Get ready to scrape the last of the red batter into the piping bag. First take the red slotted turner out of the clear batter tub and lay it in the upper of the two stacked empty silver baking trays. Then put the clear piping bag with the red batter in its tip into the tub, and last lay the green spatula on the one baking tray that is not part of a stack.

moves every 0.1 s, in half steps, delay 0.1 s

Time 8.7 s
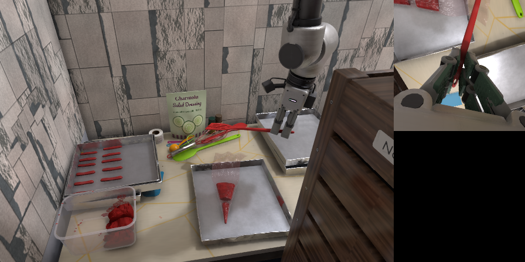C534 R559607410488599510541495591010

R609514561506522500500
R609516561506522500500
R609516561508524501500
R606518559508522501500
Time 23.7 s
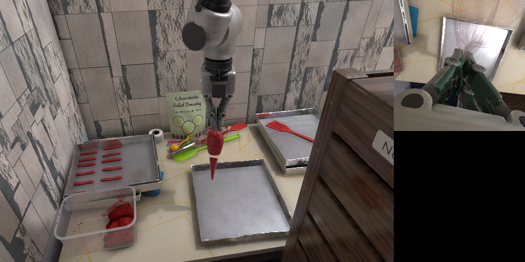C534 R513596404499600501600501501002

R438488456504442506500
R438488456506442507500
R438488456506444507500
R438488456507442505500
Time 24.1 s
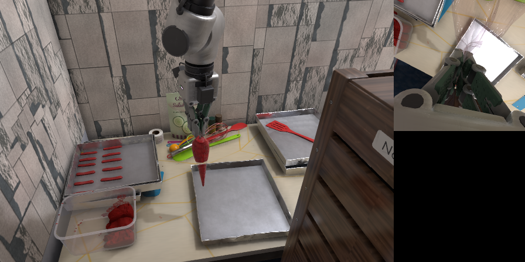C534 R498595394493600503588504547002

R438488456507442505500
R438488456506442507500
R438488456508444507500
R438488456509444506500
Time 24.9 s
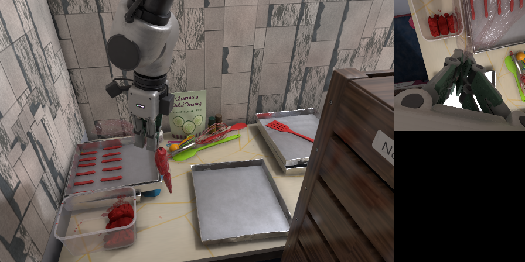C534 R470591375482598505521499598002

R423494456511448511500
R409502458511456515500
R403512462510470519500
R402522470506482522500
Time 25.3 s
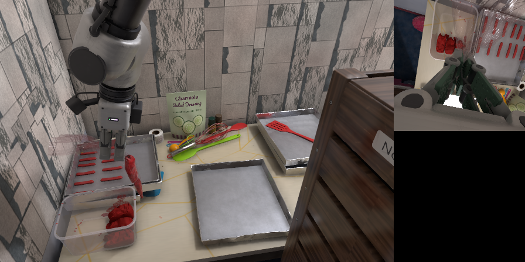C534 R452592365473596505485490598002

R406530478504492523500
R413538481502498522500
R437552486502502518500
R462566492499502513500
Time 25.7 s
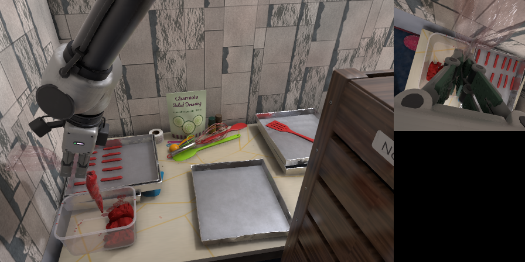C534 R432600360459591506481485597002

R484572496
R502572501
R520566504
R534558507500502500500
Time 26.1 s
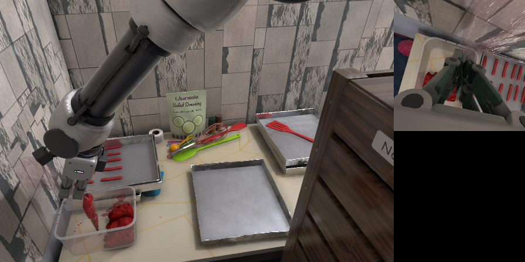C534 R429614359456590505481485597002

R546550510501502498500
R549544511
R551542512501500496500
R552540510
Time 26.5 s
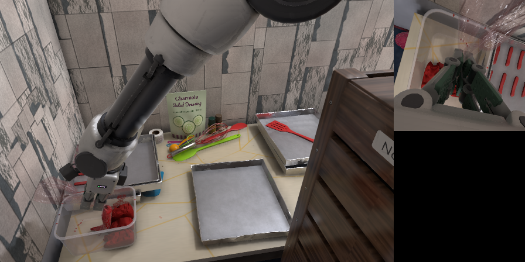C534 R438626361457590506482485597002

R548538508501500496500
R542534508501502496540
R526520504501502498540
R511504500500500500540
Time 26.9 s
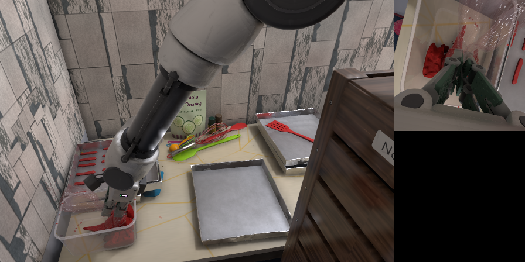C534 R448636363460591507482485597002

R502494501500500500540
R500494500500500500540
R500496500500500500540
R501496498500500500519
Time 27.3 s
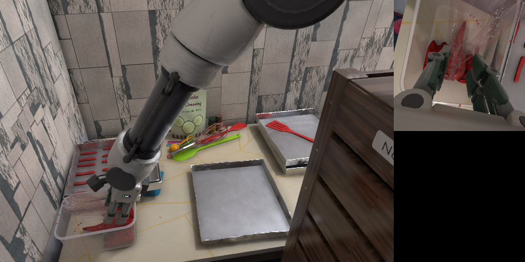C534 R449636364460591507482485597043

hold
hold
hold
hold
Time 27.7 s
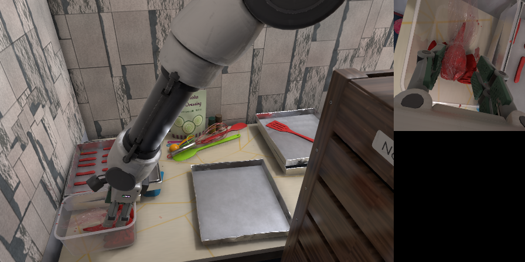C534 R449636364460591507482485597055

hold
hold
hold
hold
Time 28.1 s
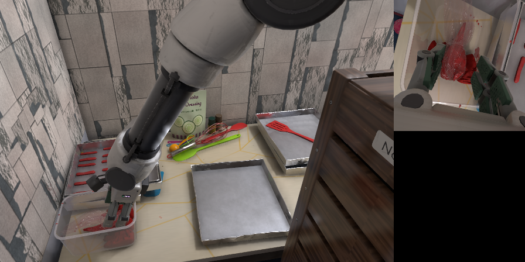C534 R449636364460591507482485597055

hold
hold
hold
R510468502501500498500
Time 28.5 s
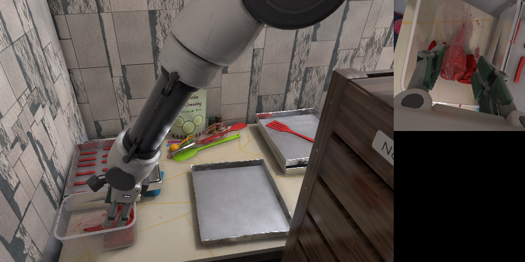C534 R449636364460591507482485597055

R520436504500500496500
R532414506499500491500
R548410508499500487503
R569412515498500478500
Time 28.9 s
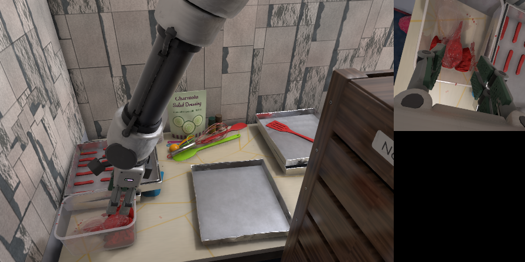C534 R453625364462592507481485597055

R588422526497500471500
R594444550498498473500
R593470574499494480490
R587494590503492488500
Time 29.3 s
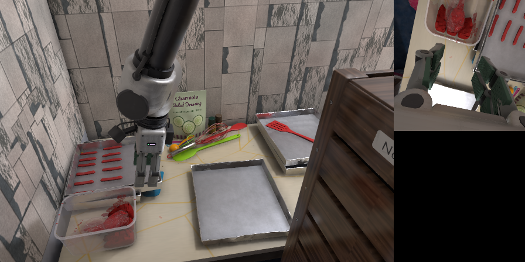C534 R472609373479598505478490597058

R577510599506490496484
R573518604507490498500
R573518604507490498477
R571516603507490498500
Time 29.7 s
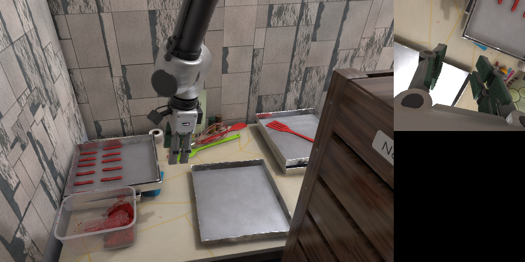C534 R486611392482598507471488595052

R571516603507490498494
R571518603508492497500
R571518603508492497494
R570518605508490497500
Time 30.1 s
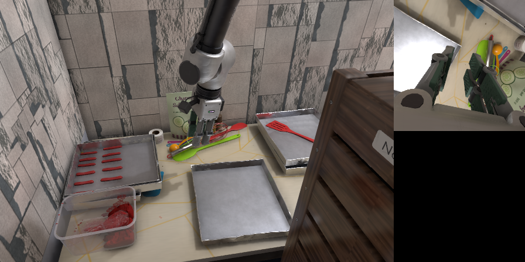C534 R503616418483598511463484592025

R572518606508490497494
R570516605510490497500
R569516603508490497494
R569518603508490497500
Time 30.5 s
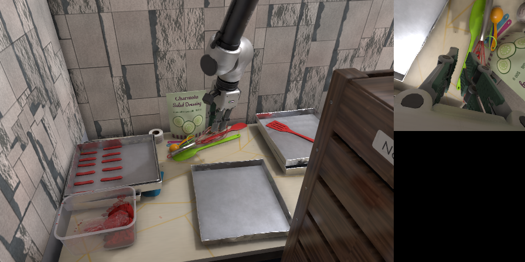C534 R518621441484598514456480587013

R570518605508492497500
R569516603508492497497
R566516599508490497490
R556514582506492496500
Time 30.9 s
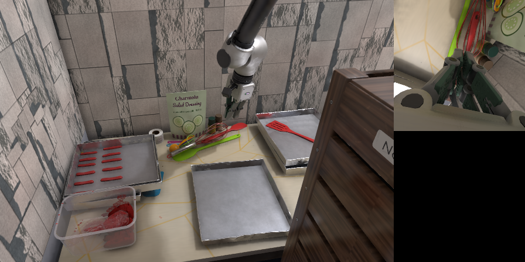C534 R532625464485597517449477583000

R541508559505496498500
R522502530504498500500
R507498509
hold
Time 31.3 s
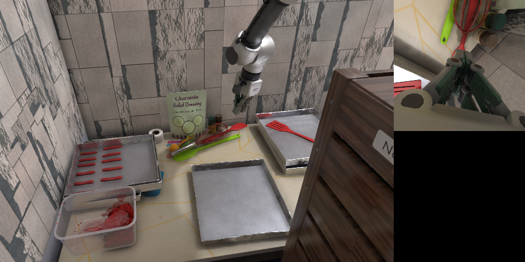C534 R539627475486597519446476581000

hold
hold
hold
R498496499
hold
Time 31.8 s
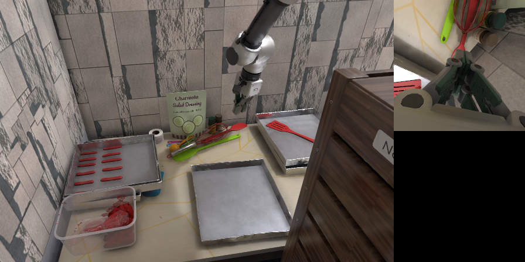C534 R539627475486597520446476581000

R498498499
hold
hold
R501496498
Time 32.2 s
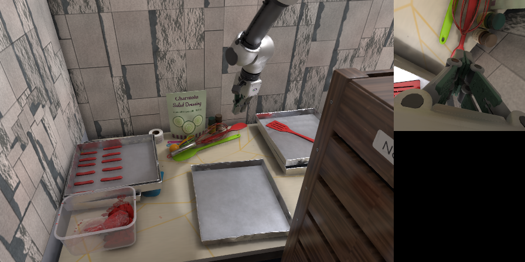C534 R539627475486597520446476581000

R500510500
R496532505
R493558508502500501500
R487572512
R483566506
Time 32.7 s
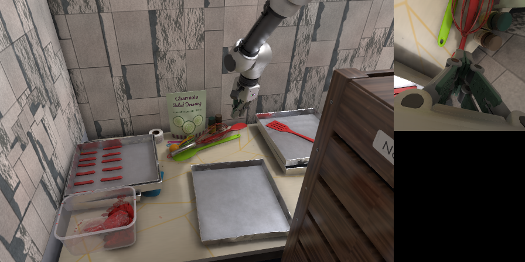C534 R538634476486597520446475581000

R475538492501500503500
R468514483
R467502480
R471498480501498503500
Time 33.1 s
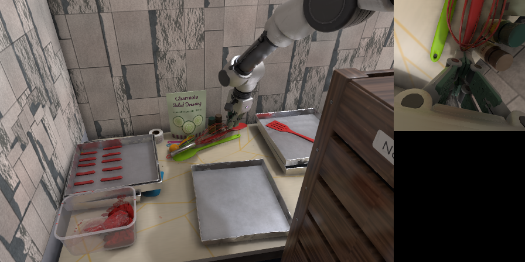C534 R533644476485597520447475581000

R471496480
R478496485499500502500
hold
hold
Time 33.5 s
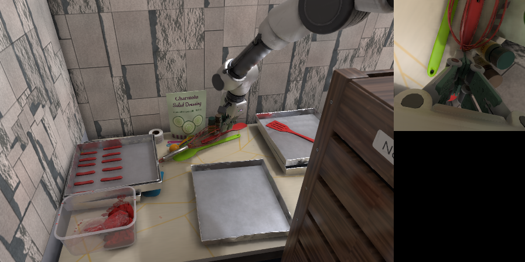C534 R527645471484597520446474580000

hold
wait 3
R503494499
hold
R503496499
